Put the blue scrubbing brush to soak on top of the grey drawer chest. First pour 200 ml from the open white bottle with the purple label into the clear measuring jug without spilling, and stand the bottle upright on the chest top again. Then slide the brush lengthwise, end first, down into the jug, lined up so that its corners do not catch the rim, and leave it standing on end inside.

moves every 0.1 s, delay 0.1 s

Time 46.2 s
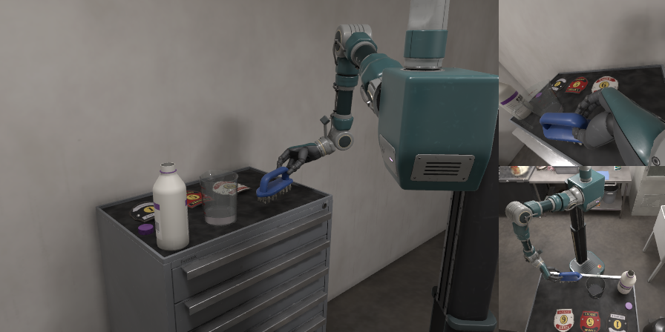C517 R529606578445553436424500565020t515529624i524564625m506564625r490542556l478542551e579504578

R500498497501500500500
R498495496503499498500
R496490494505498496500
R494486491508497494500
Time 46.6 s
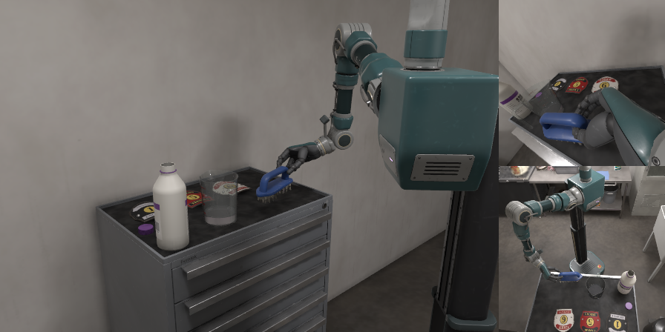C517 R529604577448558437423500564020t515529624i524564625m506564625r490542556l478542551e578500576

R491481489511495492500
R489477487513494490500t506533486i497481493r500501500
R487475486514494489500e480461470
R487475484514494490500e487462468
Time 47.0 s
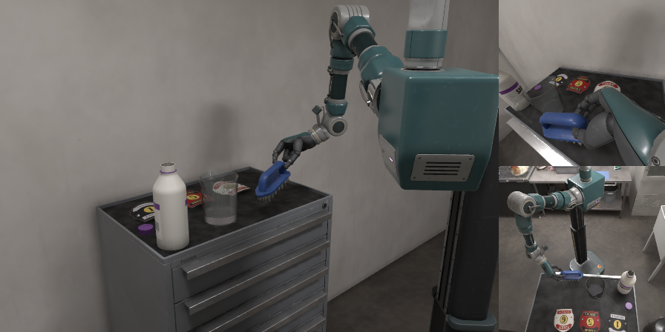C517 R524596573462575446419500558020t515529624i525564625m506564625r490543556l478542551e571484566

R487475484514494490500e502465470
R488474484514494491500e514468472
R488474484514494491500e518472475
R487474483514493492500e523477479
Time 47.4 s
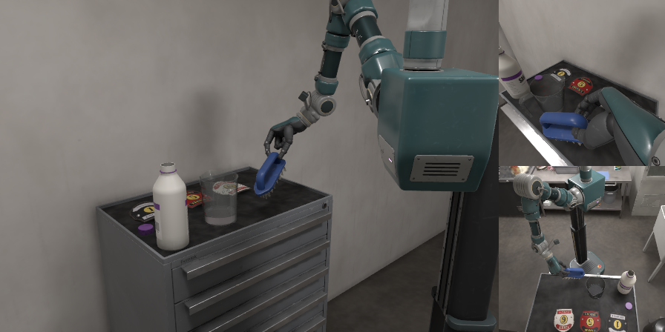C517 R520588567476588458414501552020t516529624i525564625m506564625r490543556l478542551e575470553

R486474483514493492500e533485487
R486475483513494493500e538493494
R486475483513494493500e533499498
R484475481514494493500e522499498
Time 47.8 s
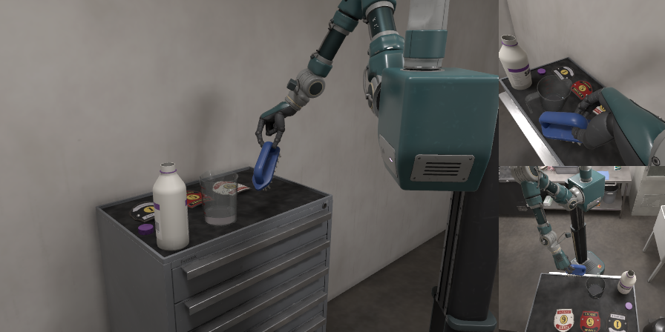C517 R514576560493597477409503542020t516529624i525564625m506564625r490543556l478542551e589465549

R481474481515494494500e510498497
R482476478515493493500e502498497
R480476479516493494500e497500500
R478477479516493495500e490500501
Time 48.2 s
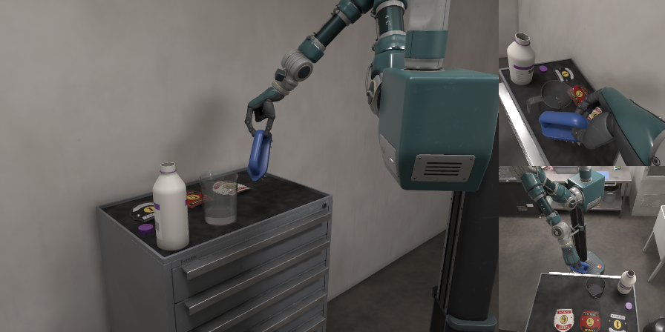C517 R507567554502600497406503535020t516529624i525564625m506564625r490543556l478542551e591464547

R476480480515493496500e482500501
R475483481515492497500e477501501
R472487482516492497500e471502501
R470491483517493498500e465505502
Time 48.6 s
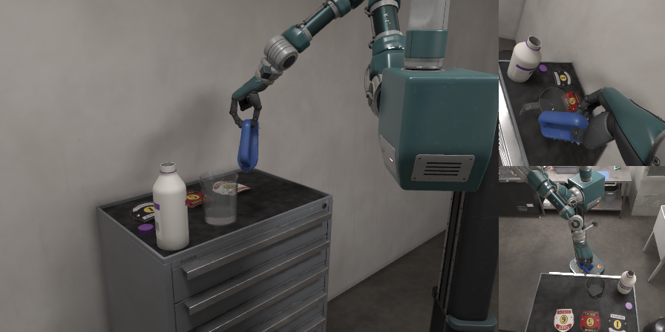C517 R495559547508597524403502523020t516529624i525564625m506564625r490543556l478542551e581464546

R469496485516493499500e462508502
R469501488515493500500e461510503
R473504491513494500500e464512503
R478506493510495500500e470513503
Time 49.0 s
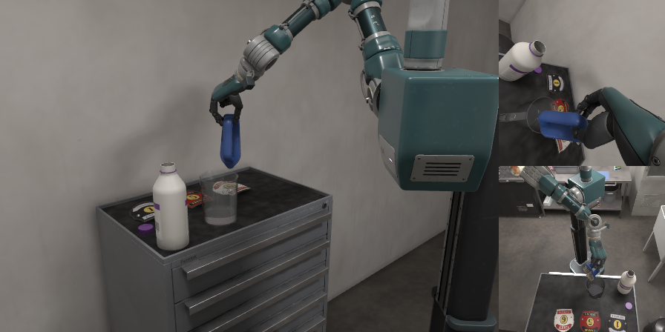C517 R481559543506589546401500513020t516529624i525564625m506564625r490543556l478542551e565467547

R486505495507497501500e479511504
R492503497505498501500e487509504
Re493506503
hold
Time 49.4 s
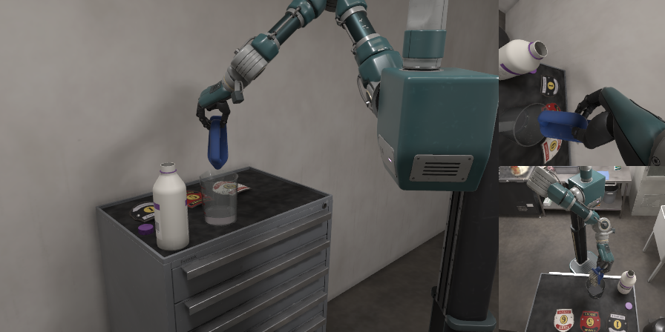C517 R476561542504585552401498510020t516529624i525564625m506564625r490543556l478542551e559470548

Rt506533486i496480492
R501500498
hold
R501501498501500500500e498504504
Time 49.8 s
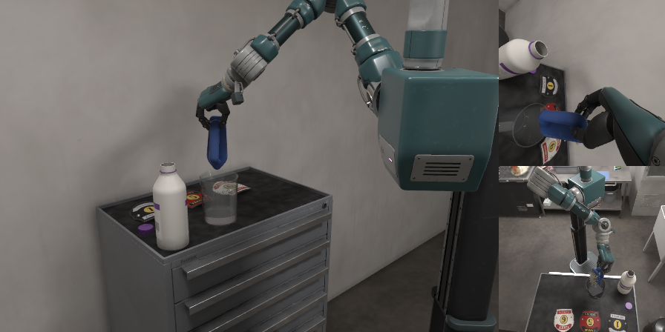C517 R476561542504585552401498510020t517529624i525564625m506563625r490543556l478542551e558471548

R503504498502499499500e497508508
R504509498502499499500e495513513
R504512498502499499500e493517515
R503517497e491520516
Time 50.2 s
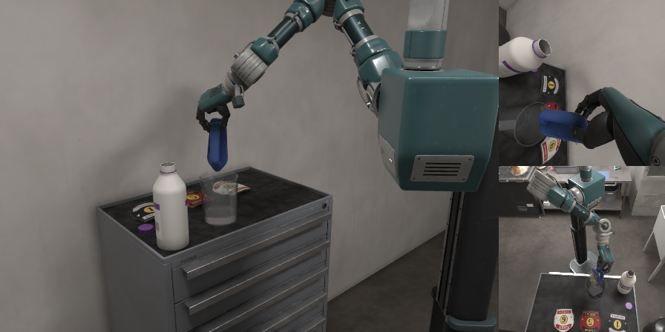C517 R477564542504584554400499509020t517529624i525564625m506563625r490543556l478542551e556475552

R502519497501499500500e490522517
R502521498e489524517
R502522499e489526517
R502523499t503533486e490526515
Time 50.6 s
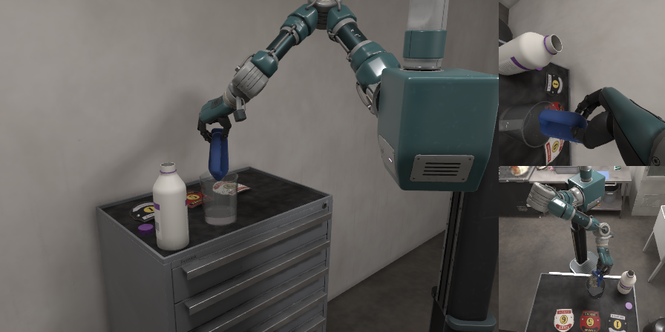C517 R477572542504583555400499508020t517529624i525564625m506563625r490543556l478542551e552485559

R502524499e490522510
R502526500
R501527500499500500500
R501527500498500500500
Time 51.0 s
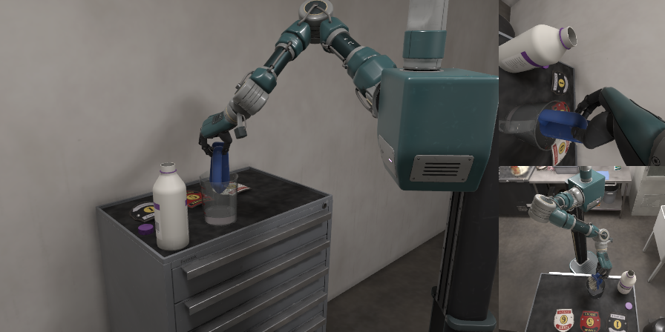C517 R478583542504584555400500508020t517529624i525564625m506563625r490543556l478542551e547493561

R501527500
R502524501499500501500
R501520500499500501500
R501515500
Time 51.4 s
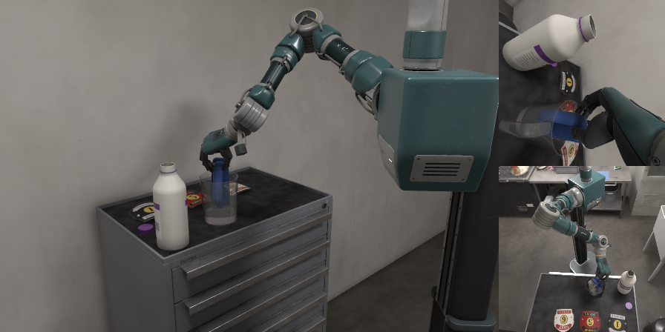C517 R478594543504585553400499508020t517529624i525564625m506563625r490543556l478542551e543499563

R501511499499500500500
R502508499
R502506499
R501505499
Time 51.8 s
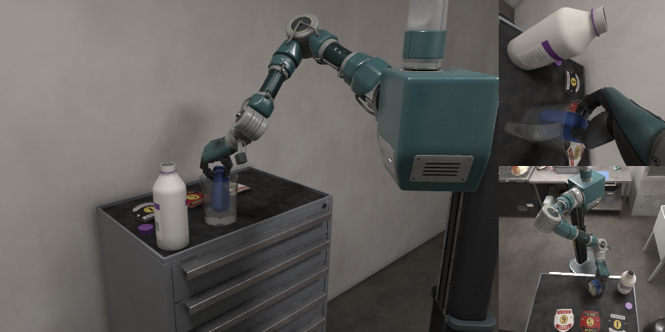C517 R478600543504586551400499508020t517529624i525564625m506563625r490543556l478542551e541501563

R501503499
hold
hold
R501499499
